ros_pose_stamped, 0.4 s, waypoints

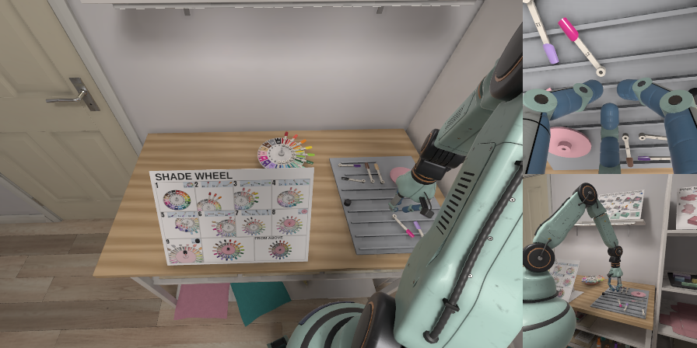R 268 -342 101, -1 -6 -100, 82 57 -4, 16, tips 0 -16 147, 14 8 147, -14 8 147. Base. Camera 41 185 741, 59 -20 -78, -33 -95 0
pose: {position: {x: 0.2680, y: -0.3420, z: 0.1008}, orientation: {x: 0.465, y: 0.885, z: -0.028, w: 0.008}}
gripper: {position: 0.0162}
thumb: {thumb_x: 0.0000, thumb_y: -0.0160, thumb_z: 0.1466}
index: {index_x: 0.0140, index_y: 0.0082, index_z: 0.1469}
middle: {middle_x: -0.0139, middle_y: 0.0079, middle_z: 0.1466}
base: {forward: 0.0000, left: 0.0000, turn_left: 0.000}

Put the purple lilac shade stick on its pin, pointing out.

pose: {position: {x: 0.1921, y: -0.3866, z: 0.0726}, orientation: {x: 0.192, y: 0.981, z: -0.040, w: -0.005}}
gripper: {position: 0.0163}
index: {index_x: 0.0140, index_y: 0.0084, index_z: 0.1471}
middle: {middle_x: -0.0140, middle_y: 0.0080, middle_z: 0.1466}
base: {forward: -0.0001, left: -0.0001, turn_left: 0.000}
